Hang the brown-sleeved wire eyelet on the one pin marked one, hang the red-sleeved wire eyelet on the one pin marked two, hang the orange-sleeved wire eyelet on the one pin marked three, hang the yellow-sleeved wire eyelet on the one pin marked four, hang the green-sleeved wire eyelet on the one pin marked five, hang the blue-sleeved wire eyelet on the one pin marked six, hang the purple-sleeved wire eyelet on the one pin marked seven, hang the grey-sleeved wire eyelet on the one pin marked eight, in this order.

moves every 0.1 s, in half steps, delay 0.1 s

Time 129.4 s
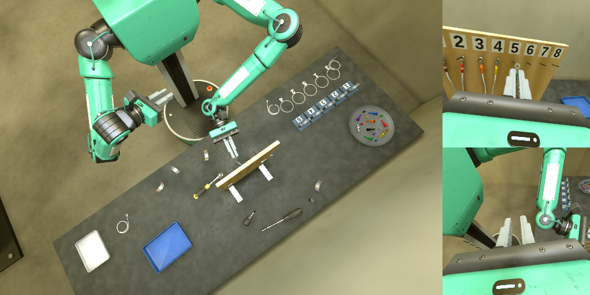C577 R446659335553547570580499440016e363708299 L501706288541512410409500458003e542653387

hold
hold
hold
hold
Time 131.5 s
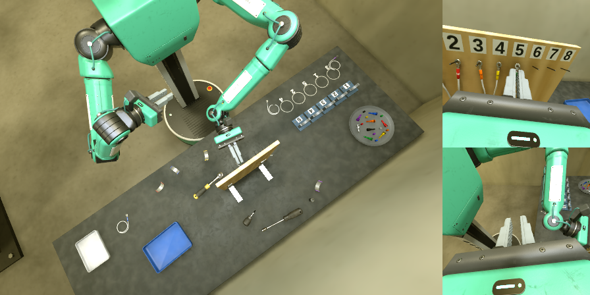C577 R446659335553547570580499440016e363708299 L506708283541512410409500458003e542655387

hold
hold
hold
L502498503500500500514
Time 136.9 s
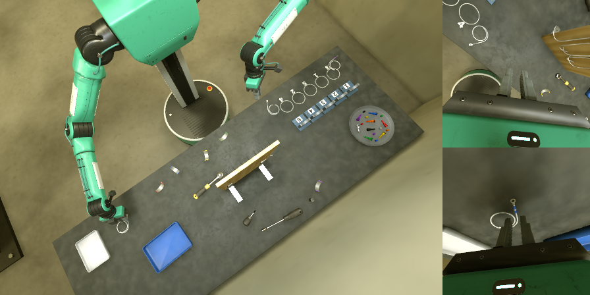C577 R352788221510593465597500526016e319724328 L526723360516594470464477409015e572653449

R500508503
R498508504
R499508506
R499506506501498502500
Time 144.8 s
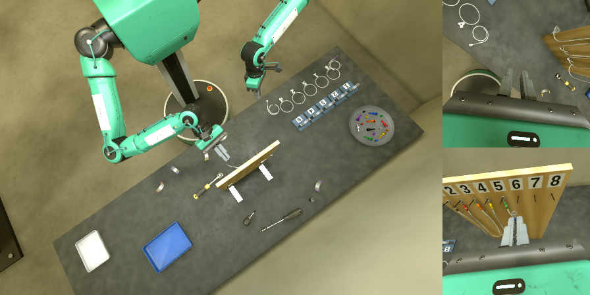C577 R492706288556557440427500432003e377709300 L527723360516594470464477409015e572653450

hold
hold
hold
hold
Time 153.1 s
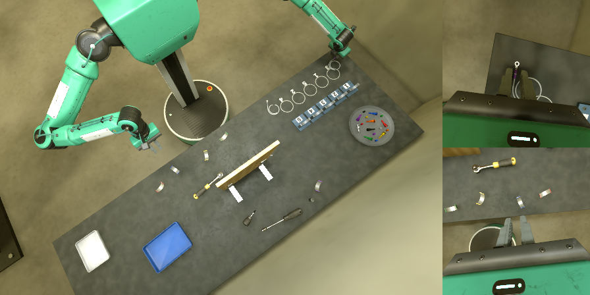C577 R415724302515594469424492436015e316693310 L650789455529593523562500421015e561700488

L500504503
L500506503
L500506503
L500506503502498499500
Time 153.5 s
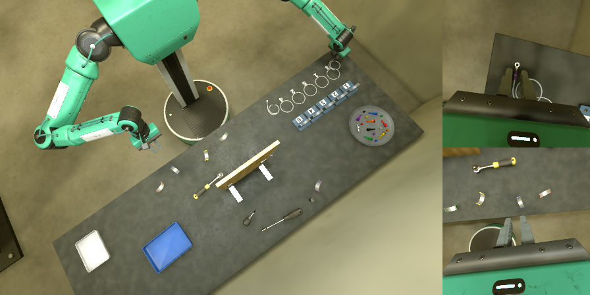C577 R416724302515594469424492436015e316693310 L650790456529593523562500421015e561701487

L500508503
L500508500
L498506501
L498504501
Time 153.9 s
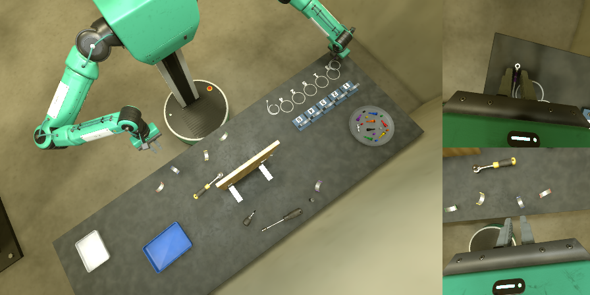C577 R416724302515594469424492436015e316693310 L651793456529593524562500422015e561703485

L498504501
L497504500
hold
L496502501
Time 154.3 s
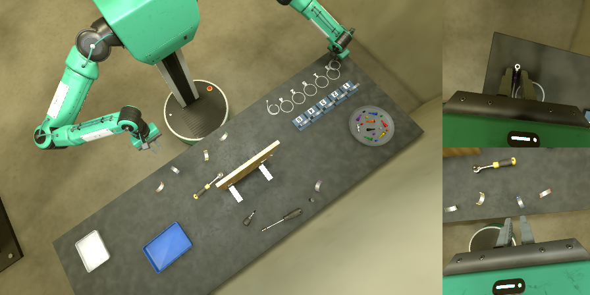C577 R416724302515594469424492436015e316693310 L651794456530592524562500422015e561703484

hold
L498498501
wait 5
L498498501500500500484
hold
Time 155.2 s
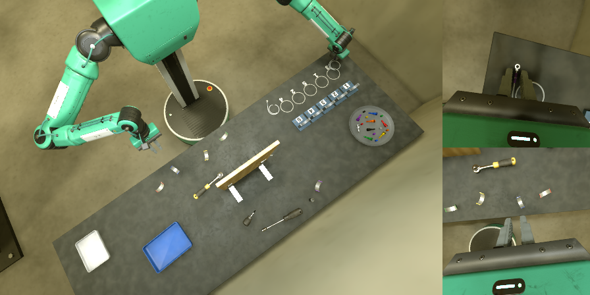C577 R415724302515594469424492436015e316693310 L651794456530593524562500422015e561704484

hold
hold
hold
hold
L497476500
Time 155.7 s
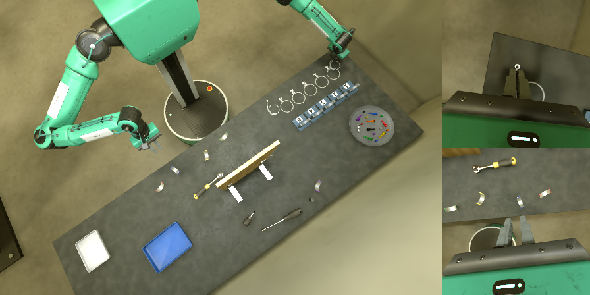C577 R415724302515594469424492436015e316693310 L651794456529593524562500422003e561704484

L497450500
L497414502
L497388502500502500500
L497370502501506502500
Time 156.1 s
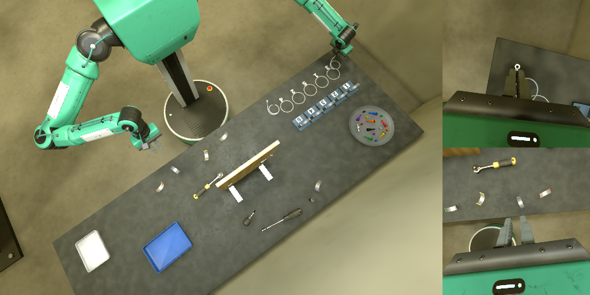C577 R416724302515594469424492436015e316693310 L651782456530592524562500422003e562698489

L497362502502510503500
L497358502505514504500
L496358498506518505500
L491358494506520505500
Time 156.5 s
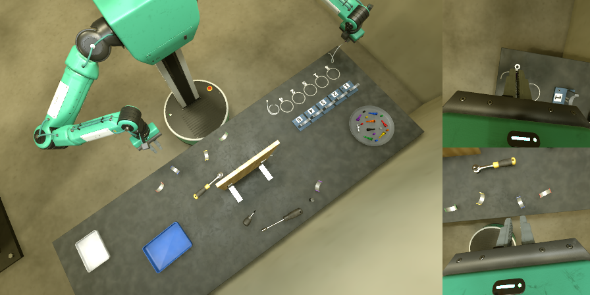C577 R416724302515594469424492436015e316693310 L651754456530592524556503417003e563684498

L482360488506522505500
L468366478509522506500
L453376464509524506500
L437392449506524505500
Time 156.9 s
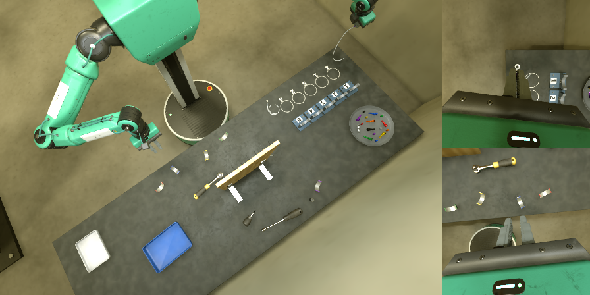C577 R415724302515594469424491436015e316693310 L646726452530592524542510410003e562674503

L423410434506524505500
L409434422502524503500
L401456413497526502500
L397474408492530499500
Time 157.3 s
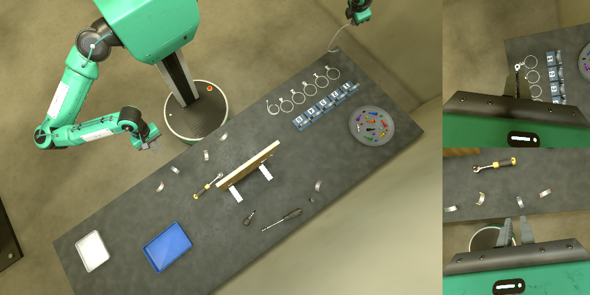C577 R416724302515594469424492436015e316693310 L630710438532592521525514404003e562671504

L397486404487532495500
L395496402483534493500
L394498401480536492500
L393498399482536491500e507510483
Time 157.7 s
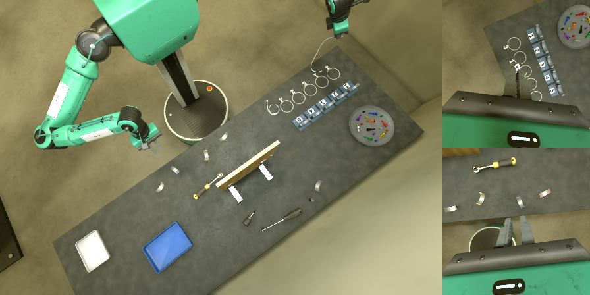C577 R415724302515594469424492436015e316693310 L610707418539592505502504400003e562671504

L393498399480536489500e509522474
L395496398481534487500e513534459
L395498402481534487500e513542452
L394496401481534484500
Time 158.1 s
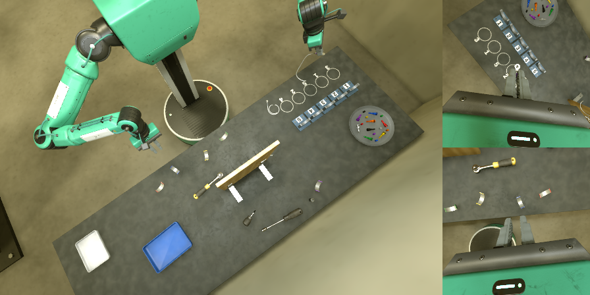C577 R415724302515594469424492436015e316693310 L589706397546587483477493403003e564675499

L395496402483534483500
L395494402485532481500
L397494404484532480500
L394492403482530478500
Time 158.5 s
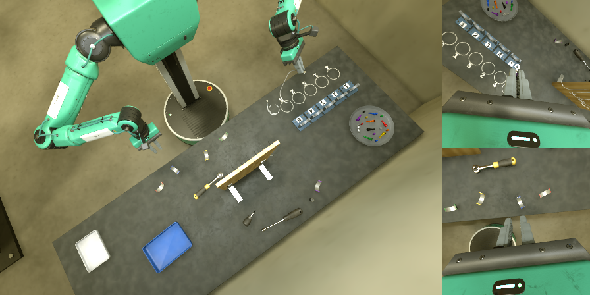C577 R415724302515594469424492436015e316693310 L567706376550578462453487413003e567686485

L395492405484530477500
L396492407484528477500
L396492407483528475500
L396490407485528474500
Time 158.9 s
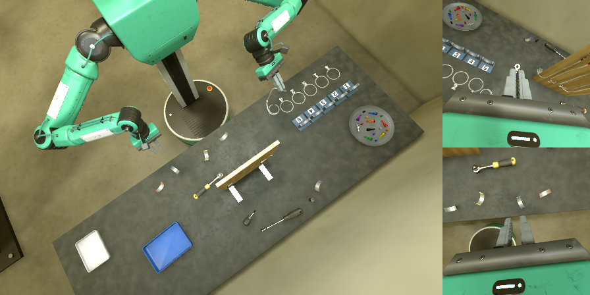C577 R415724301515594469424492436015e316693310 L546704356552564443434487426003e566698463

L395490405483526473500
L396490407483524473500
L396490409483524473500
L396490409482522474500
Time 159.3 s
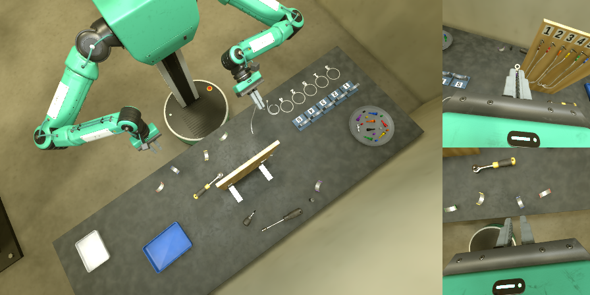C577 R415724301515594469424492436015e316693310 L524703335551546427420495441003e561706439

L396490409478518476500
L394490408476516480500
L394490408476514483500
L396490409476512487500
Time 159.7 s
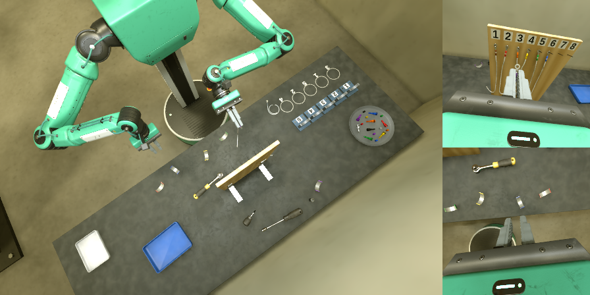C577 R415724301515594469424492436015e316693310 L502701315547526416412501452003e550710417

L401494410479512490500
L421502404484510494500
L449512399488506496500
L485518413
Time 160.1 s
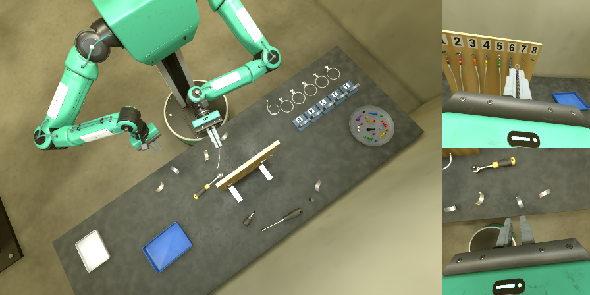C577 R415724301515594469424492436015e316693310 L483701294542511410409501458003e535712399

L514520432497502500500
L528518453
L528514471
L520508486
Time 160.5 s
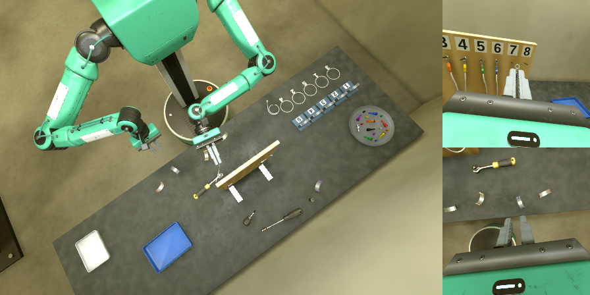C577 R415724301515594469424492436015e317693310 L485705281541508409409501459003e530712393

hold
hold
hold
L502498503
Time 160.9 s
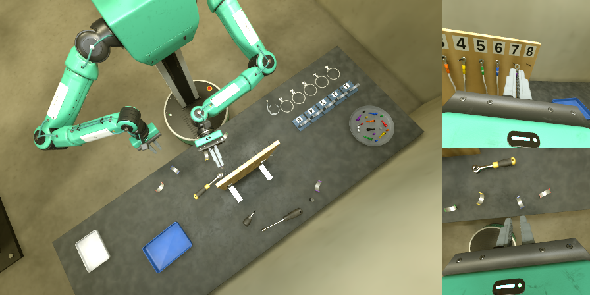C577 R415724301516594469424492436015e316693310 L486705279541509409409501459003e530711393

hold
hold
hold
hold
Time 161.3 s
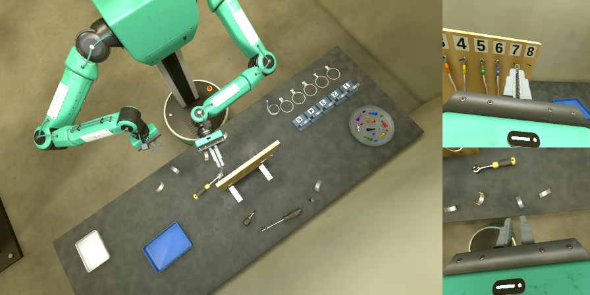C577 R415724301516594469424492436015e316693310 L486706279541509409409501459003e530711393

hold
hold
hold
hold
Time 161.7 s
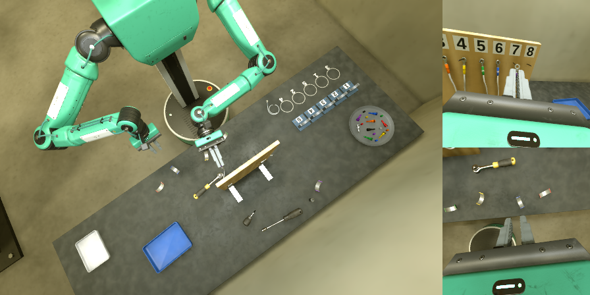C577 R415724301516594469424492436015e316693310 L486706279541509409409501459003e530711393

hold
hold
hold
hold
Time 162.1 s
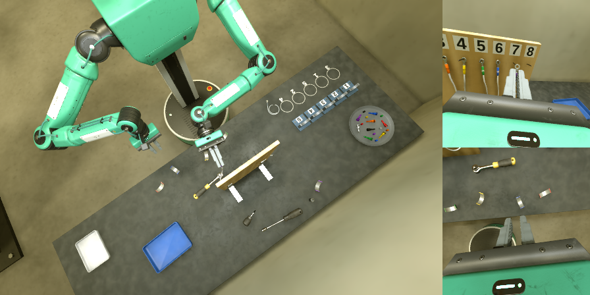C577 R415724301516594469424492436015e316693310 L486706279541509409409501459003e530711393

hold
hold
hold
hold
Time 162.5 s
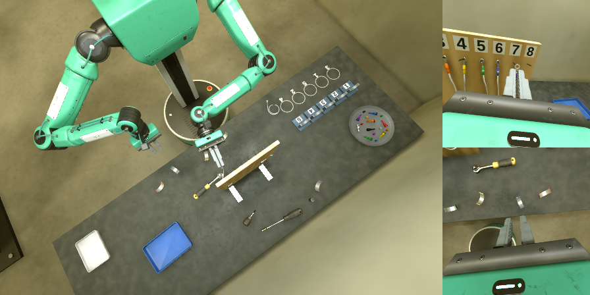C577 R415724301516594469424492436015e316693310 L486706279541509409409501459003e530711393

hold
hold
hold
hold
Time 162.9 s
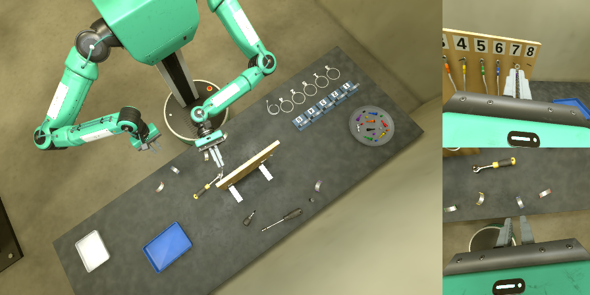C577 R415724301516594469424492436015e316693310 L486706279541509409409501459003e530711393

hold
hold
hold
hold
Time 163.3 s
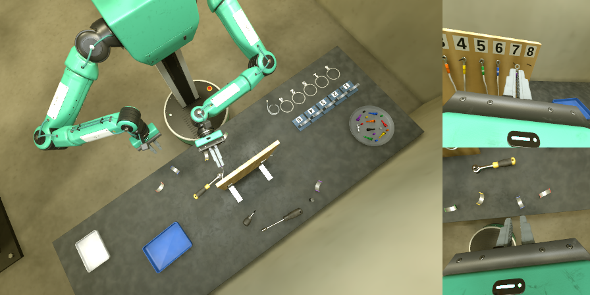C577 R415724301516594469424492436015e316693310 L486706279541509409409501459003e530711393

hold
L504498499
L508500494
L510502490
L509502489
